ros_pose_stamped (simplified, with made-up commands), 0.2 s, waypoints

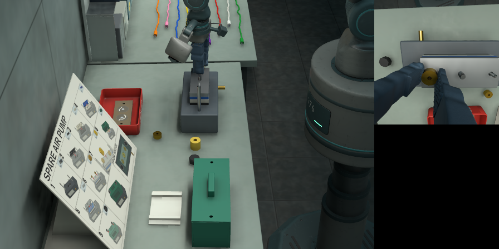R 469 -200 131, -1 1 -100, 59 80 0, 23. Camera 965 1348 1146, -22 -77 -60, -95 30 -2
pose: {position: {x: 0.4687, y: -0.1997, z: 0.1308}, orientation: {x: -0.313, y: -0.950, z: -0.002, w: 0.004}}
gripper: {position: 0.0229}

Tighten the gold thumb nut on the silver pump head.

pose: {position: {x: 0.4725, y: -0.2043, z: 0.1314}, orientation: {x: -0.548, y: -0.836, z: 0.002, w: 0.001}}
gripper: {position: 0.0000}
